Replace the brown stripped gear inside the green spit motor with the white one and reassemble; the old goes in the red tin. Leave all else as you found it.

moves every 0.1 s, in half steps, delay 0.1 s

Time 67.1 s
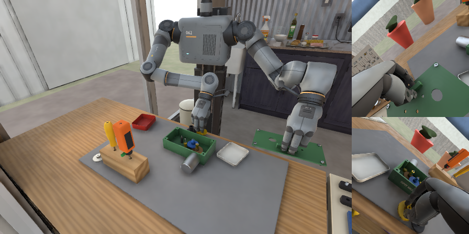C531 R526626425502600500444501417006t517533623i524556625m506554623r486542557e462575496 L582595358500600500556500583006t518463624i525440624m506442624r487462560e621578457

R501508502
hold
hold
hold
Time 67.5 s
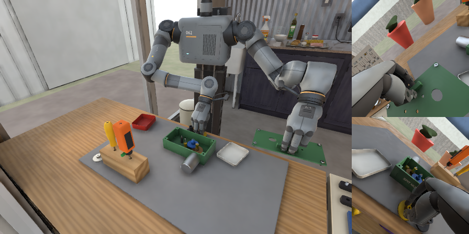C531 R526628425502600500444501417006t517533623i524556625m506554623r486542557e462576496 L582595358500600500556500583006t518463624i525440624m506442624r487462560e621578457

Rt501507498i500495498m500498499
R500498500t500501500i500500501m500500501
Rt500499500i500501500m500501500
Rt500499500i500501500m500502500
Rt500498499i500502499m500503499
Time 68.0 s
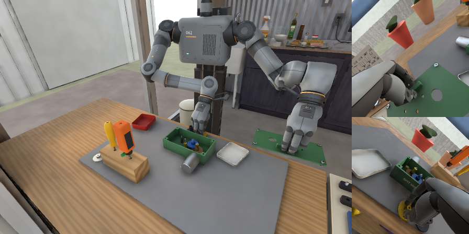C531 R526628425502600500444501417010t517530623i524558626m506556624r486542557e462576496 L582595358500600500556500583006t518463624i525440624m506442624r487462560e621578457

R500494500t500498500i500503500m500503500
R498470501t500494500i501510499m500509500r500499504
R498446499t500496501i501508500m500508501r500499505
R492432486t500499501r500499505
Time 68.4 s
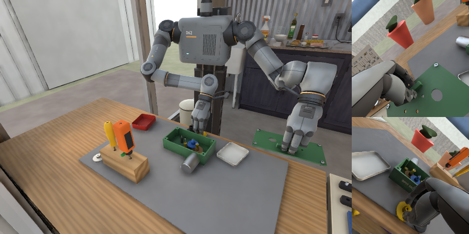C531 R526620424502600500444501417023t517526624i525566625m506564624r487541561e461575496 L582595358500600500556500583006t518463624i525440624m506442624r487462560e621578457

R483432470t500501500i500501500r500499505e492468479
R466454441t500502500r500499505e493464477
R454478413m500501500e500466477
R450494406e508472477
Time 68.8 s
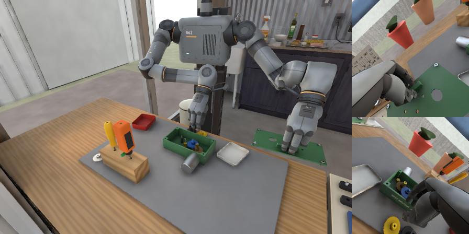C531 R519612413502600500444501417022t517527624i525566625m506565624r487540566e461568491 L582595358500600500556500583006t518463624i525440624m506442624r487462560e621578457

R455498415e511476480
R471500450e507486488
R491500484
hold
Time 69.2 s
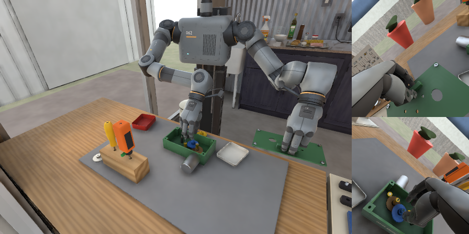C531 R513612401502600501444502417022t517528624i525567625m506566624r487540566e462564488 L582595358500600500556500583006t518463624i525440624m506442624r487462560e621578457

hold
hold
R498500501
R499510502
R501528504
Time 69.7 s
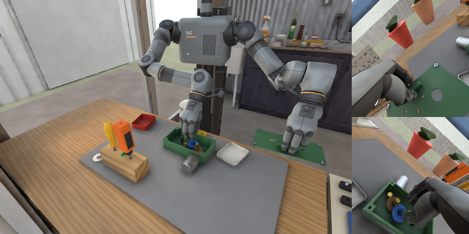C531 R513612401502600500444501417022t517528624i525567625m506566624r487540566e462565488 L582595358500600500556500583006t518463624i525440624m506442624r487462560e621578456

R504538505
R503540503
R501532502
R498524501
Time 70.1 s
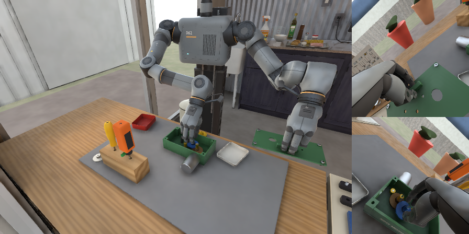C531 R514620402502600500444501417022t517528624i525566625m506566624r487540566e464568489 L582595358500600500556500583006t518463624i525440624m506442624r487462560e621578456

R499514502
R501506502
hold
hold
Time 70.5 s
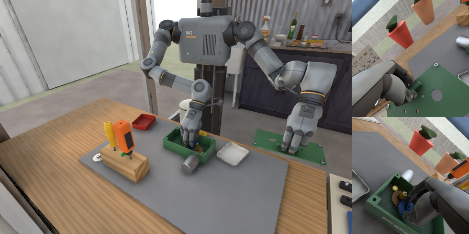C531 R514622402502600500444501417022t517528624i525567625m506566624r487540566e464568490 L582595358500600500556500583006t518463624i525440624m506442624r487462560e621578456

R500500500t500506500i499494500m500496500
R500498500
Rt500501499i499494499m500495500
R498498501i499493499m500495500
Ri500499500m500495500
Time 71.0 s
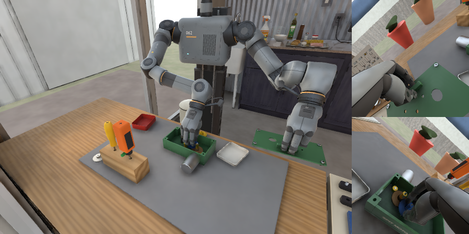C531 R514622402502600500444501417014t517531624i525561625m506561624r487540566e464568490 L582595358500600500556500583006t518463624i525440624m506442624r487462560e621578457

Rt500499500m500495500
Rt500499501m500495500
Rm500495500
R501496502t501502499i500497499m500499499
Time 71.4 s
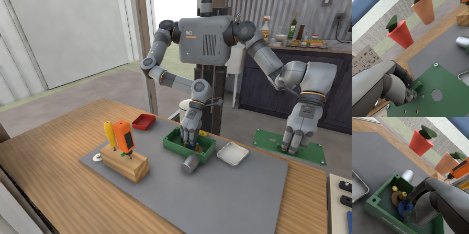C531 R514622402502600500444501417013t516529624i525561625m506556625r487540566e464568490 L582595358500600500556500583006t518463624i525440624m506442624r487462560e621578456

R501492502t501509498i500494499m500497498r500500498
R501484502t501514496i499492498m500495497r500500497
R502472501t501513496i499492497m500494497r500500497
R501454502t501513496i499490496m500493497r500500497e493480492
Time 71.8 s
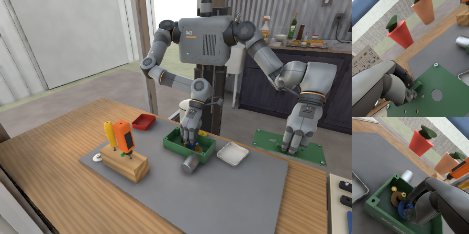C531 R514620402502600500444501417006t517534622i525559625m506554624r487540564e463568489 L582595358500600500556500583006t518463624i525440624m506442624r487462560e621578456

R501442502r500500497e491476490
R506452505t502512497i499490497r500500497
R518474511t502512496m500495498r500500497
R548488530t502513496m500496498
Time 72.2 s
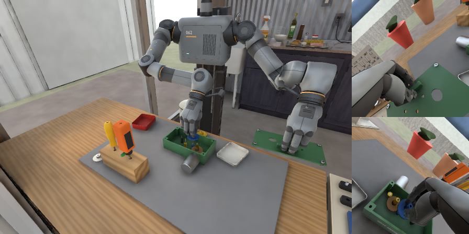C531 R514610402502600500444501417005t517534623i524558625m506552623r487540561e462564488 L582595358500600500556500583006t518463624i525440624m506442624r487462560e621578457

R576496549r500501497
R592502559e542514494
R589508557e546512493
R567528543r500501499e539516499
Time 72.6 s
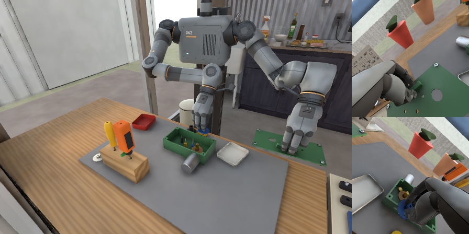C531 R531610412502600500444501417005t517534623i524558625m506552623r487541557e470567487 L582595358500600500556500583006t518463624i525440624m506442624r487462560e621578457

R539554526e528520504
R516574512500500500500
R505578503
R501558502
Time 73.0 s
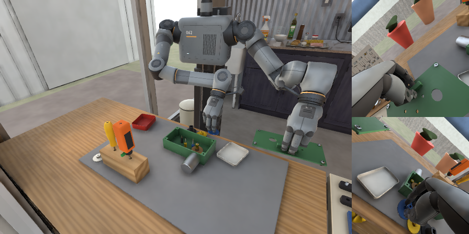C531 R538622417502600500444501417005t517534623i524558625m506552623r487542557e475572489 L582595358500600500556500583006t518463624i525440624m506442624r487462560e621578457

R498530501
hold
R501502502
hold
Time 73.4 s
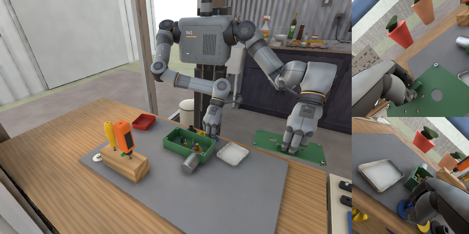C531 R538628417502600500444501417005t517534623i525558625m506552624r487542557e475573490 L582595358500600500556500583006t518463624i525440624m506442624r487462560e621578457

hold
Rt501507498i500495498m500498499
R500498500t500501500i500500501m500499500
Rt500499500i500501500m500501500
Rt500498500i500501500m500502500
Ri500502499m500502499
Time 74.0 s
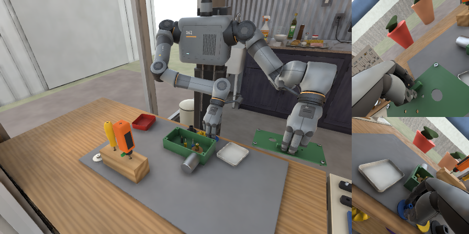C531 R538628417502600500444501417008t516532623i525560625m506554624r487542557e476573490 L582595358500600500556500583006t518463624i525440624m506442624r487462560e621578457

R498494501t500498500i500503500m500503500
R499476502t500494500i501507499m500511500r500499504
R498454501i500505500m500510501r500498506
R494438495t500498501r500498506e490478486
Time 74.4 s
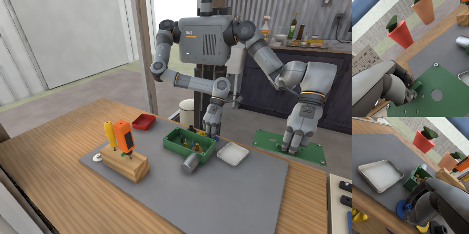C531 R538623417502600500444501417021t516527623i525566625m506563624r487541560e475572489 L582595358500600500556500583006t518463624i525440624m506442624r487462560e621578457

R486432487r500499506e487472483
R467450466m500501500r500500504e483474486
R448474444e484476488
R436488431
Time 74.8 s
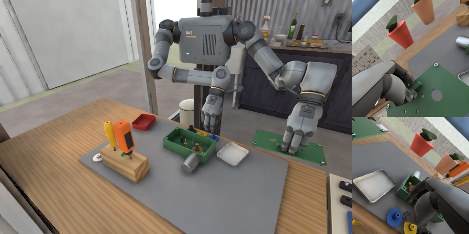C531 R534613412502600500444501417022t516527624i525567625m506565624r487540566e471567486 L582595358500600500556500583006t518463624i525440624m506442624r487462560e621578457

R434492430r500500501
R437498433
R444500441
R465500466
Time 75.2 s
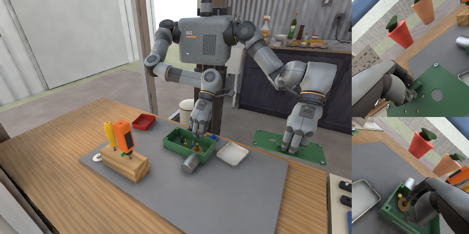C531 R520612397502600501444501417022t516527624i525567625m506566624r487540567e470563485 L582595358500600500556500583006t518463624i525440624m506442624r487462560e621578457

R488500489
hold
hold
hold
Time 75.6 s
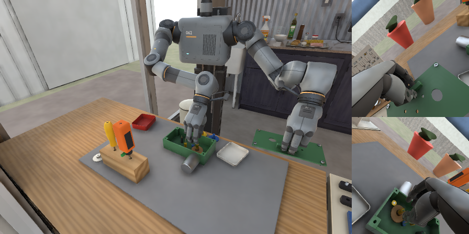C531 R517612394502600500444501417022t516527624i525567625m506566624r487540567e470563485 L582595358500600500556500583006t518463624i525440624m506442624r487462560e621578457

hold
R501522502
R501542502e507508502
R501544502500502500500
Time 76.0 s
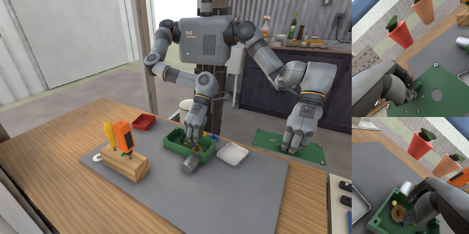C531 R517615394502600500444501417022t516527624i525567625m506566624r487540567e470564485 L582595358500600500556500583006t518463624i525440624m506442624r487462560e621578457

R500528500
R501516502
hold
hold
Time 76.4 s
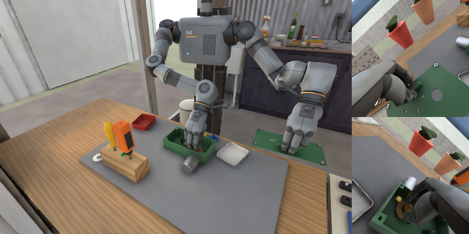C531 R517621394502600500444501417022t516527624i525567625m506566624r487540567e472565485 L582595358500600500556500583006t518463624i525440624m506442624r487462560e621578457

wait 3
R500498500
hold
R500498500
hold
hold
R500498500t500507499i499494499m500495500
hold
Ri499495500m500495500
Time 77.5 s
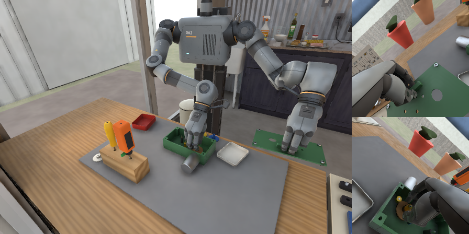C531 R518621394502600500444501417013t516532623i525562624m506562624r487540567e472565485 L582595358500600500556500583006t518463624i525440624m506442624r487462560e621578457

Rt500504500i500496500m500495500
Ri500496500m500496500
Rt501500500i500499500m500499500
Rt501505498i500498499m500499499r500500499
